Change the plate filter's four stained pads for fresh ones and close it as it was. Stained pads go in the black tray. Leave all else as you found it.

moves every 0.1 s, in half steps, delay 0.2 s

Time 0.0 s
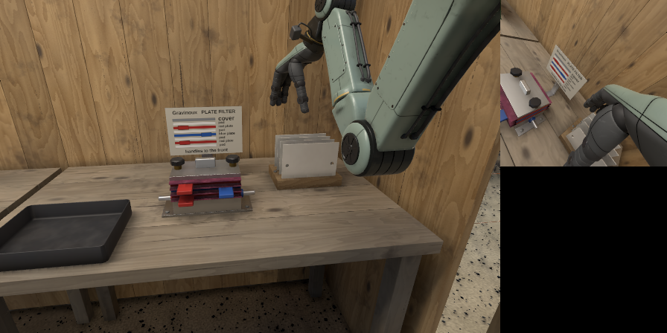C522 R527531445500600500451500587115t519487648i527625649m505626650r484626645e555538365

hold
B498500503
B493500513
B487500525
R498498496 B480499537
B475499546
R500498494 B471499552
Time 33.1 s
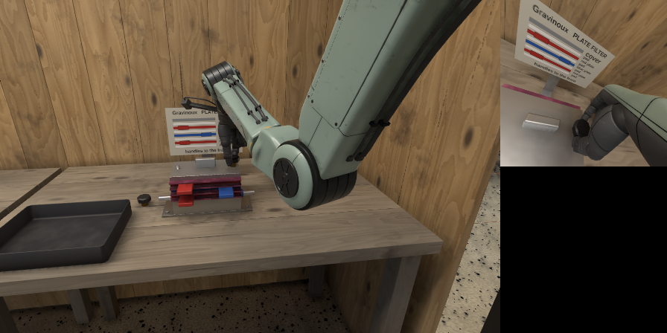C522 R486570443500600500526500596019t520529648i520583650m508552585r487549575e521539341

R500498498500488500500m500500496r500500497
R500498498500478500500m500500496r500501497
R500498500500474500500
R500500500500472500500m500501497r500501497
R500500498502472502500
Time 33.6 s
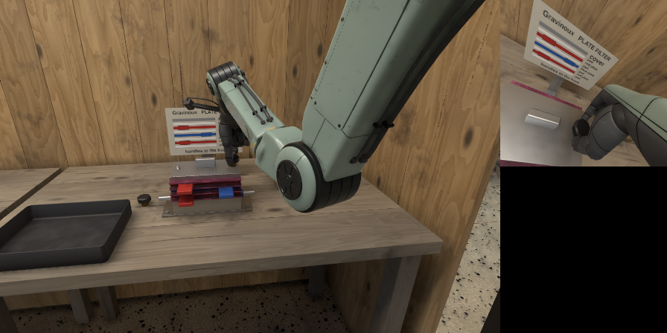C522 R486570443501600500513500599019t520529648i520583650m508552578r487549571e523540340

R500498498502472502500
R500500500500474500500m500501499r500502498
R500500500500472500500
R500500500500466500500
R500500500500460500500
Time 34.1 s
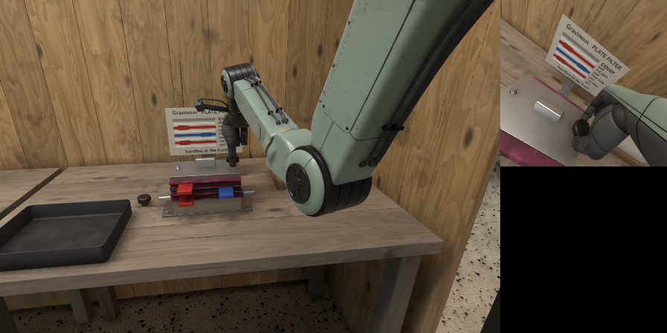C522 R486570443500600500486500599020t520529648i520583650m508554576r487551567e527541339

R500498500500454500500
R500498500500448502500
R500500500500444502500
R500500500500444500500
R500500500500444500500
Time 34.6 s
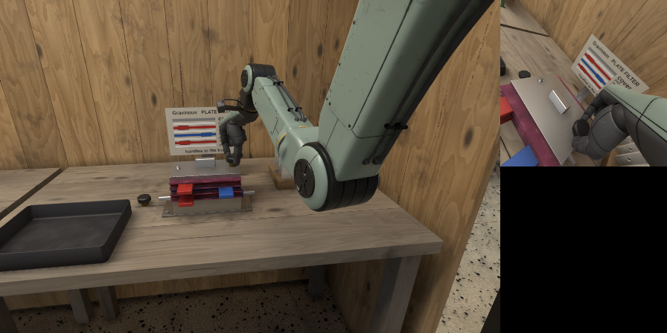C522 R486570443500600500443500582020t520529648i520583650m508554576r487552567e530540342

R500498500500442500500
R500498500500442500500
R500500500500440500500
R500498500498440500500
R500498500498442500500
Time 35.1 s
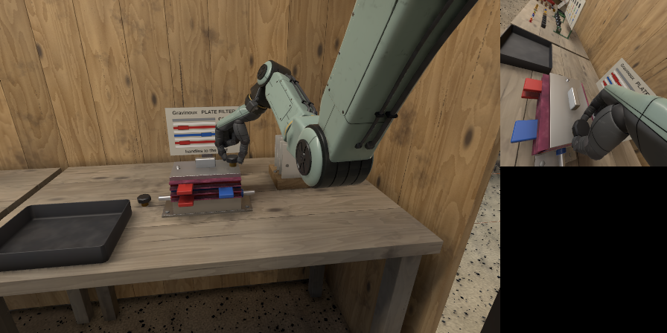C522 R486570443500600501408500540020t520529648i520583650m508554576r487552567e531535354

R500498500500442502500
R500498500500442502500
R498498500500448500500
R498498500500458500500t502527492i504472491
R498496500500476500500t500509498i501490498
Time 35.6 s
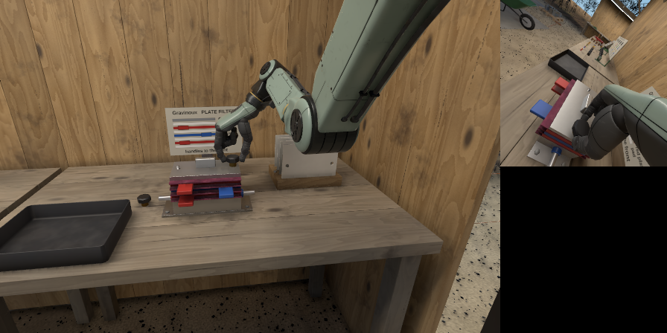C522 R486570443500600500401500486020t520529648i520583650m508554576r487552567e530526368

R500496500t499500500i500501500
R502496500t499500500
R506496502t499500500i500501500
R508498502t500500499
R510500502t500497500i500501500
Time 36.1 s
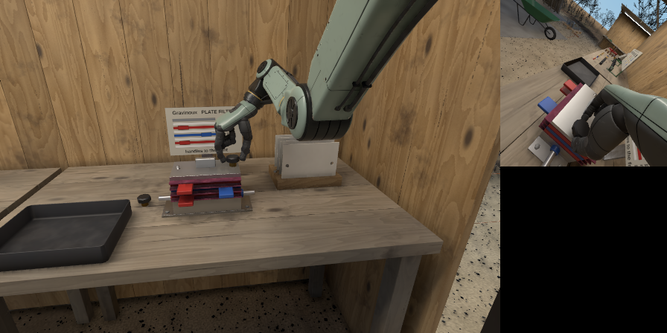C522 R486570443500600501403500476024t520527649i520586650m508554576r487552567e529523371

R512500502t500494500i500504499m500499504r500499504
R512500502t500491500i500507499m500500507r500497507
R508500502t500490500i500509499m500500507r500497508
Rt500489500i500512499m500500507r500498507
Rt500490500i500511499m500499506r500500505
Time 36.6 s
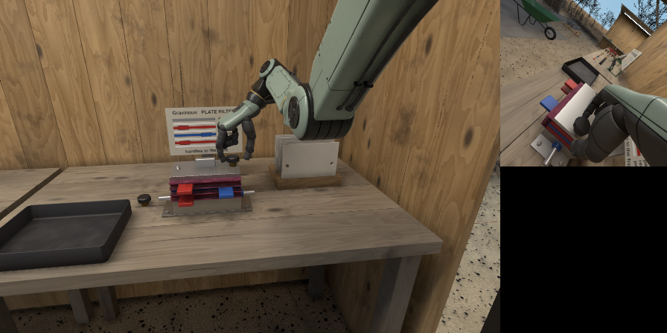C522 R488570443500600500403500476037t520519648i520596650m508554582r487549574e530523371

Ri500504500m500499505r500500504
Rt500497500i500499501
Rm500500502
R508500496
R522502490
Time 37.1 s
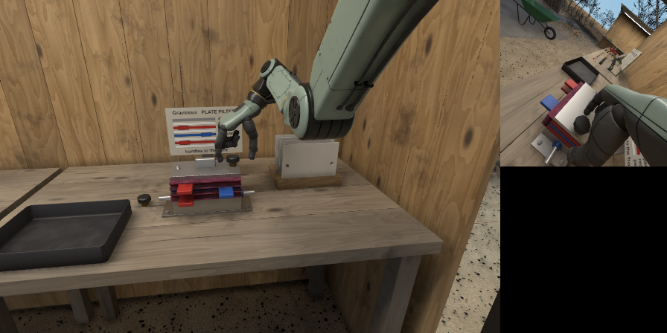C522 R488570444500600500403500476050t520509648i520604650m508552589r487548579e530523372

R534502482
R544502476
R546500481i500496500
R540500496i500493500
R528500518i500494500
